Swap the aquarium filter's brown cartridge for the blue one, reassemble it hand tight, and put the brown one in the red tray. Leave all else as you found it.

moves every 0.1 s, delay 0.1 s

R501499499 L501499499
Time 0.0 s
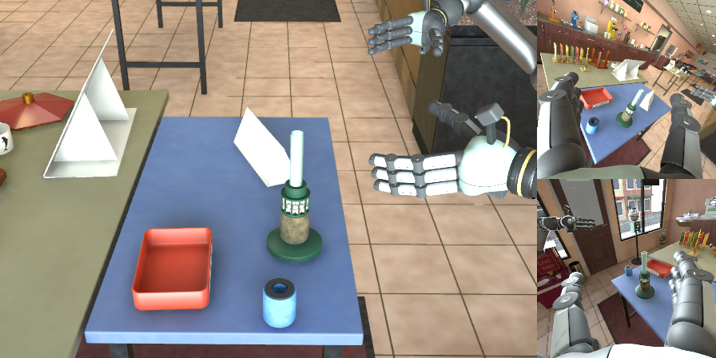C531 R573612567444507417417504556126t500425645i523574647m500574647r477574647e675644606 L550601437425508566562470573126t500576645i523426647m500426647r477426647e643639342

B504498500
B513494499
B526489497
B538485496
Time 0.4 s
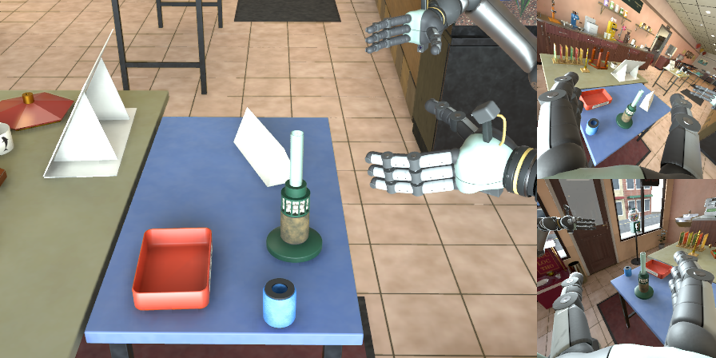C531 R570611570444507418418503557126t500425645i523574647m500574647r477574647e670644609 L547600440426507566562470573126t500576645i523426647m500426647r477426647e637638345

B547481495
B552478495
B553477494
R504498500 B552478494
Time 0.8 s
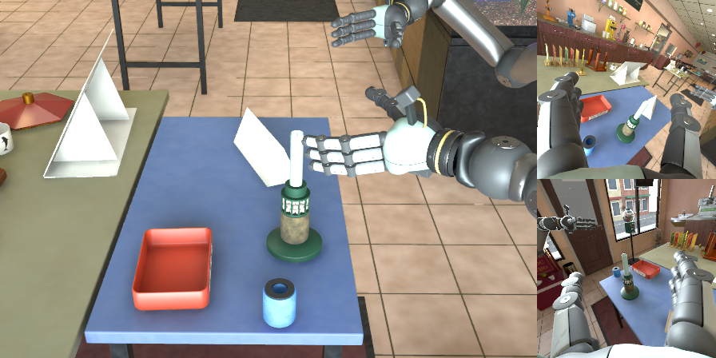C531 R549612585442507419419504558126t500425645i523574647m500574647r477574647e652644621 L524601455427508568563470572126t500576645i523426647m500426647r477426647e614638358

B546481495
L503499499 B536485497
B526489497
B513495498
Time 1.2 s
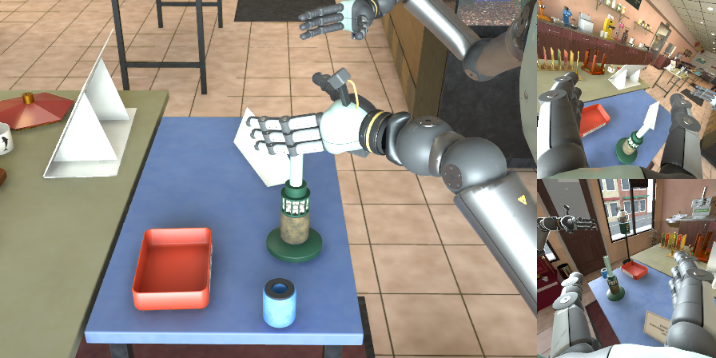C531 R536612595442507419419504559126t500425645i523574647m500574647r477574647e641645629 L509601466427508568564470571126t500576645i523426647m500426647r477426647e600638366

hold
hold
hold
hold
